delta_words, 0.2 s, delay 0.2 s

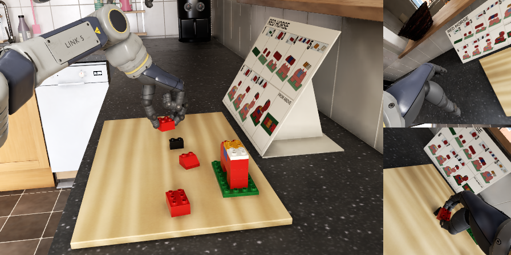R -67 267 729, 0 100 0, 86 0 51, 25, tips 15 26 124, 24 67 125, 7 67 125, -9 41 58, -21 40 53. L -178 35 1068, 0 100 0, -92 0 -39, 96, tips 15 12 123, 21 -106 124, 4 -106 125, -13 -107 122, -28 -104 102. Base. Camera 1253, -1 36 93, 100 3 0

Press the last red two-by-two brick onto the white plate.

R right 72 up 21 near 84 cw 12 close 15t504531487i498483495m499483493r499501499l500501498 L right 0 tipaway 0 B500500500
